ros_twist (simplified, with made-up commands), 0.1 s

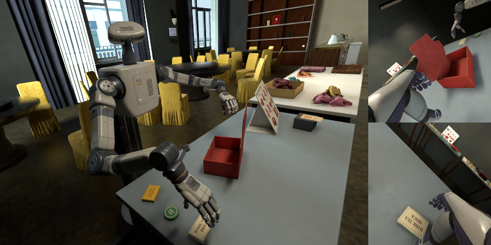R 629 -394 90, -1 1 -100, 100 -1 -1, 88, tips 15 -5 125, 21 98 125, 4 98 125, -13 99 122, -28 99 105. L 519 261 172, 25 -25 -94, -65 68 -35, 62, tips 15 -8 125, 21 -85 125, 4 -85 125, -13 -86 122, -28 -88 109. Base. Camera 830 -784 597, -47 79 -40, 87 48 -8

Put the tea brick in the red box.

right_twist: {linear: {x: 0.000, y: 0.000, z: 0.000}, angular: {x: 0.00, y: 0.00, z: 0.00}}
right_gripper: {position: 0.088}
right_thumb: {thumb_x: 0.000, thumb_y: 0.000, thumb_z: 0.000}
right_index: {index_x: 0.000, index_y: 0.000, index_z: 0.000}
right_middle: {middle_x: 0.000, middle_y: 0.000, middle_z: 0.000}
right_ring: {ring_x: 0.000, ring_y: 0.000, ring_z: 0.000}
right_little: {little_x: 0.000, little_y: 0.000, little_z: 0.000}
left_twist: {linear: {x: 0.000, y: 0.000, z: 0.000}, angular: {x: 0.00, y: 0.00, z: 0.00}}
left_gripper: {position: 0.061}
left_thumb: {thumb_x: 0.000, thumb_y: 0.000, thumb_z: 0.000}
left_index: {index_x: 0.000, index_y: 0.000, index_z: 0.000}
left_middle: {middle_x: 0.000, middle_y: 0.000, middle_z: 0.000}
left_ring: {ring_x: 0.000, ring_y: 0.000, ring_z: 0.000}
left_little: {little_x: 0.000, little_y: 0.000, little_z: 0.000}
cmd_vel: {linear: {x: 0.000, y: 0.000}, angular: {z: 0.00}}
